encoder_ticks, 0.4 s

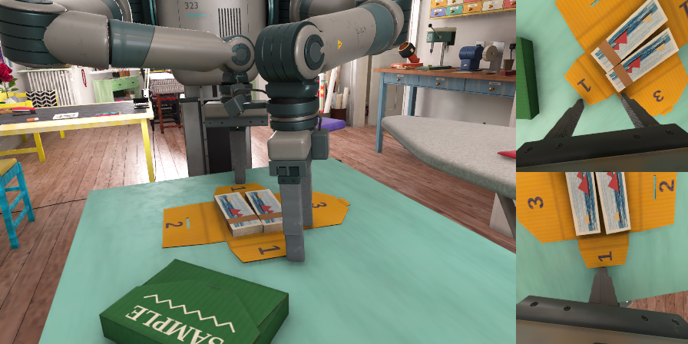R joints 81 16 -100 118 -103 83 116, 443 7 14, 0 0 -100, -22 -98 0, 0. L joints 82 11 -93 63 83 -85 117, 722 59 16, -1 6 -100, -90 43 4, 89. Torso joints 675. Base. Camera 1181 -84 280, -93 17 -33, 19 98 -4
2975,2224,912,3387,873,2998,3370,0,2978,2172,988,2764,2993,1079,3383,89,675,0,0,2048

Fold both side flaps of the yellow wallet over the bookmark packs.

2984,2229,933,3356,931,3000,3325,0,2989,2198,981,2848,2962,1091,3443,89,675,0,0,2048
